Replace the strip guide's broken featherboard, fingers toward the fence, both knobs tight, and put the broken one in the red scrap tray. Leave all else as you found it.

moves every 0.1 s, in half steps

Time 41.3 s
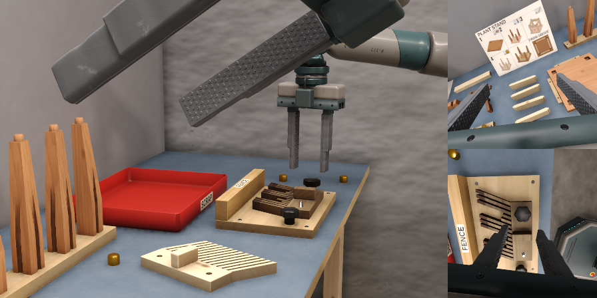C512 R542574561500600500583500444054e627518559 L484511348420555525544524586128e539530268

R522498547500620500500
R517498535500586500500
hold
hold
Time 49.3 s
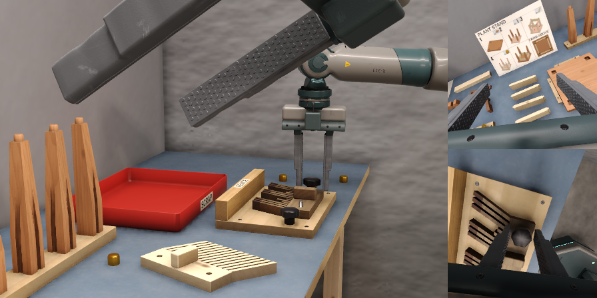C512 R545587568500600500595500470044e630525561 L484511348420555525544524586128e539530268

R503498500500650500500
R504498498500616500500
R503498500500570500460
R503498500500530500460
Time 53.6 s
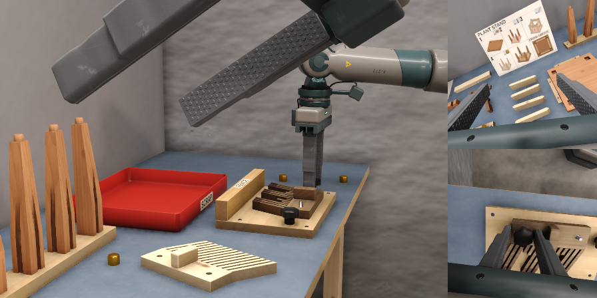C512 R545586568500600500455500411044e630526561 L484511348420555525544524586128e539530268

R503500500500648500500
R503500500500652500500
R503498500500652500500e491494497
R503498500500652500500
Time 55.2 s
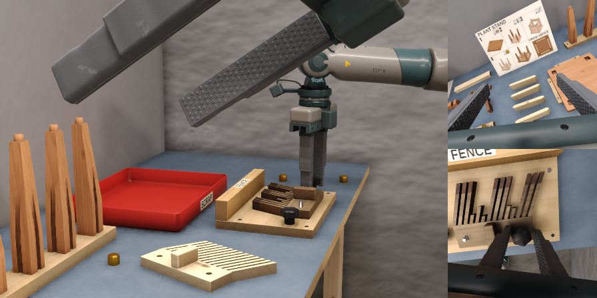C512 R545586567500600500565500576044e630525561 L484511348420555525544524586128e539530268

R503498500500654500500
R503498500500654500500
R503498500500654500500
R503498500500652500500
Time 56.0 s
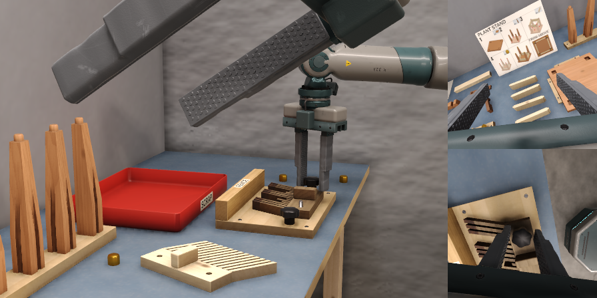C512 R545586567500600500570500428044e630524561 L484511348420555525544524586128e539530268

R503498500500530500460
R503498500500510500467
hold
hold
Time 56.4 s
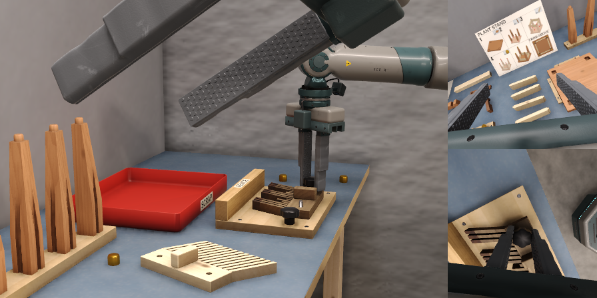C512 R545586568500600500560500420032e630524561 L484511348420555525544524586128e539530268

hold
R501498499500452500500
R501498499500404500500
R501498499500366500500e496502499
R503498500500352500500
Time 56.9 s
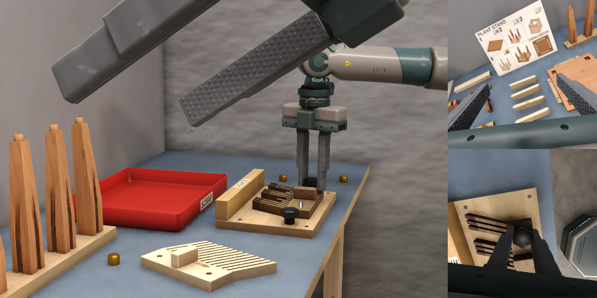C512 R545586568500600500586500449032e630524561 L484511348420555525544524586128e539530268

R504498498500348500500
R504498498500348500500
R504498498500346500500
R506498497500346500500e496500499
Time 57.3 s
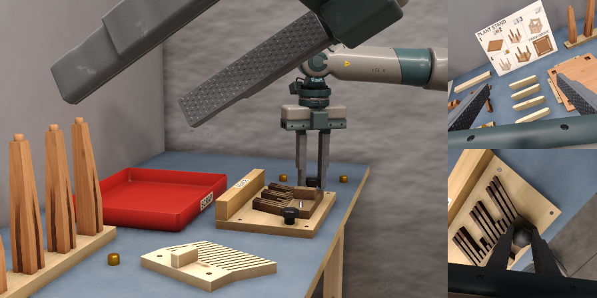C512 R545586568500600500595500530032e630525561 L484511348420555525544524586128e539530268

R506498497500346500500
R507498498500346500500
R507498498500346500500
R507498498500346500500
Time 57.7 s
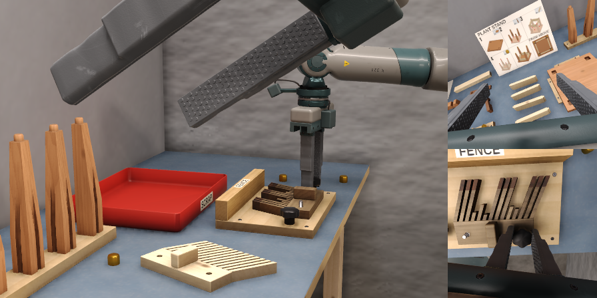C512 R544586567500600500540500592032e630525561 L484511348420555525544524586128e539530268

R508498500500346500500
R508498500500346500500
R507498501500346500500e496498499
R509498503500346500500
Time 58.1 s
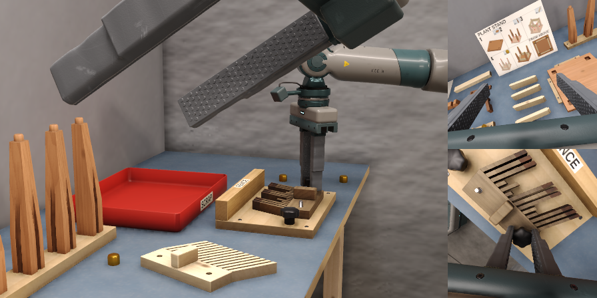C512 R544586567500600500458500591032e630526561 L484511348420555525544524586128e539530268

R509498503500346500500
R507498504500346500500
R507498504500346500500
R507498504500346500500
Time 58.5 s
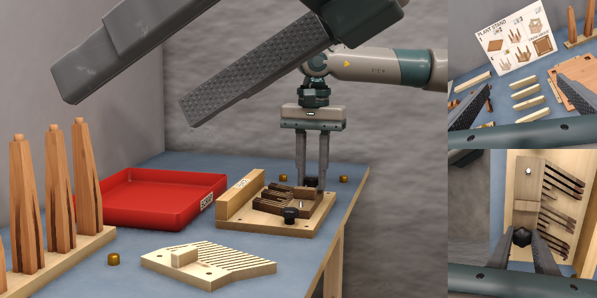C512 R545586567500600500404500527032e630526561 L484511348420555525544524586128e539530268

R506498505500346500500
R506498505500346500500e496498499
R506498505500346500500e496496499
R504498504500346500500
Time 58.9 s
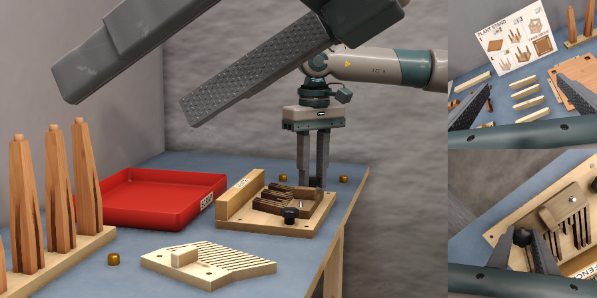C512 R545586567500600500416500445032e630526561 L484511348420555525544524586128e539530268

R504498504500350500500
R504498504500384500500
R503498503500430500512
hold
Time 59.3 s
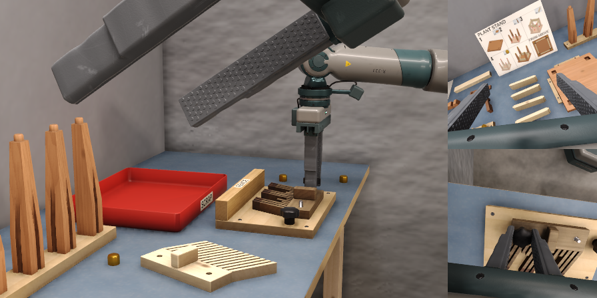C512 R545586567500600500470500405043e630526561 L484511348420555525544524586128e539530268

hold
hold
hold
hold
hold
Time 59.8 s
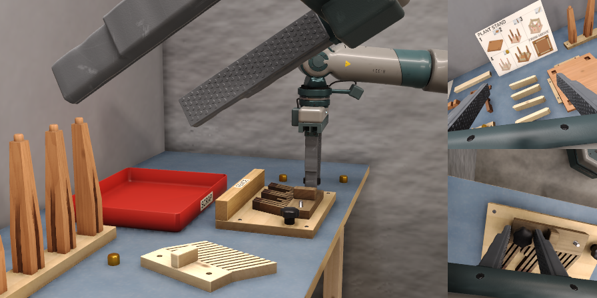C512 R545586567500600500474500403044e630526561 L484511348420555525544524586128e539530268

R501498501500548500500
R501498501500596500500
R503498500501634501500
R503500500501648501500
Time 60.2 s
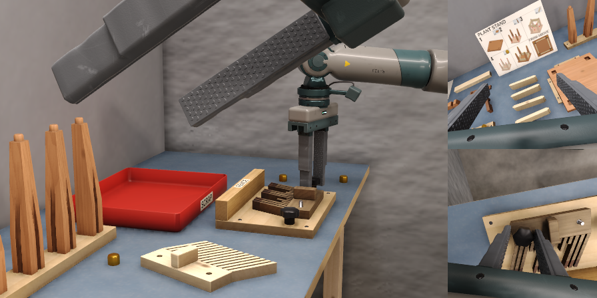C512 R545586567500600500431501428044e630526561 L484511348420555525544524586128e539530268

R503498500501652501500e500498500
R503498500499652501500
R501498499499652501500
R503500500499654501500
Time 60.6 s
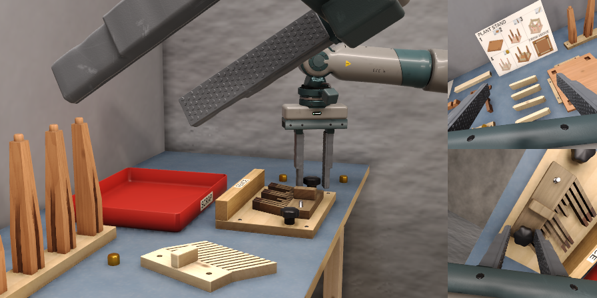C512 R545586567500600500400500504044e630526561 L484511348420555525544524586128e539530268

R503500500500654500500e499494499
R503498500500654500500
R503498500500654500500
R501498499500654500500
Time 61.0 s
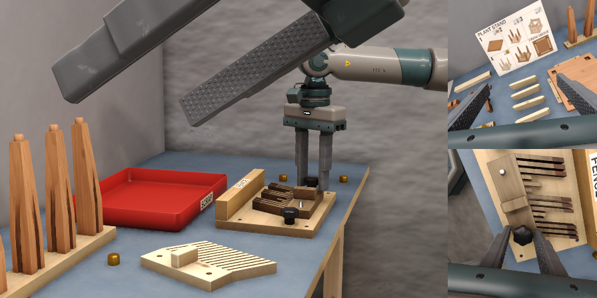C512 R545586567500600500437500578044e630525561 L484511348420555525544524586128e539530268

R500498500500654500500
R501498499500654500500
R503498500500652500500
R503498500500652500500e499494499
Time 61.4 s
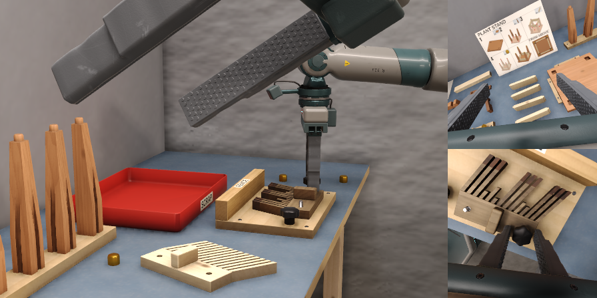C512 R545586567500600500517500598044e630525561 L484511348420555525544524586128e539530268

R503498500501654501500
R503498500501654501500
R501498501501654501500
R501498501500654500500
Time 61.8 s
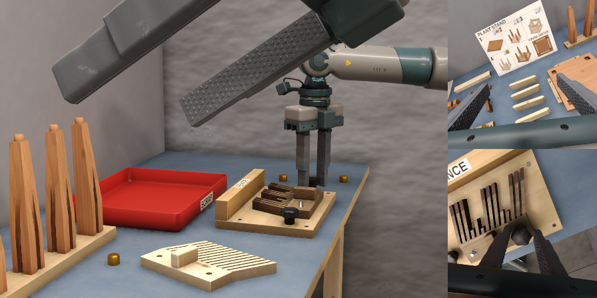C512 R545586567500600500586500552044e630524561 L484511348420555525544524586128e539530268

R501500501500654500500
R501498499500654500500
R501498499500652500500e499494499
R501498499500652500500
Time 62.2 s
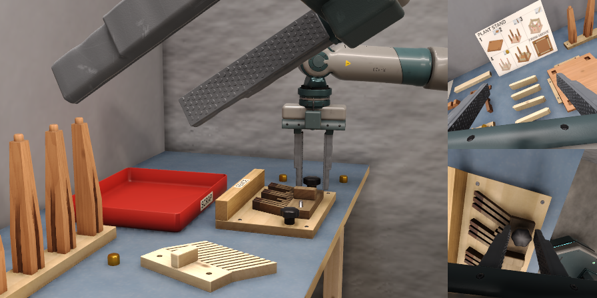C512 R545586567500600500595500469044e630524561 L484511348420555525544524586128e539530268

R503498500500650500500
R503500500500616500500
R503498500500570500460
R503498500500530500460
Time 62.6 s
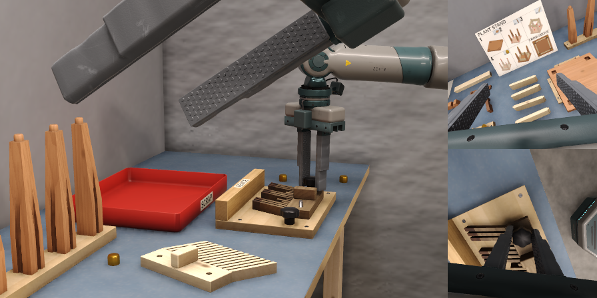C512 R545586567500600500561500421033e630524561 L484511348420555525544524586128e539530268

R503498500500510500464
hold
hold
hold
R503498500500452500500
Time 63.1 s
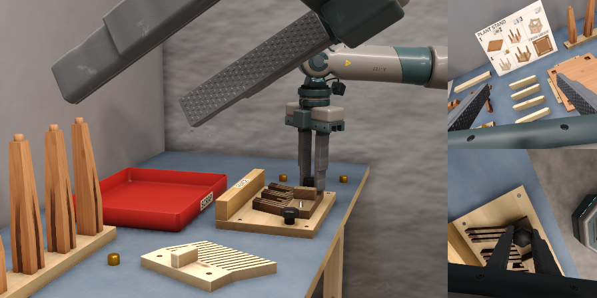C512 R545586567500600500560500420032e630524561 L484511348420555525544524586128e539530268

R503498500500404500500
R503498500500366500500
R503498500500354500500
R504498498500348500500
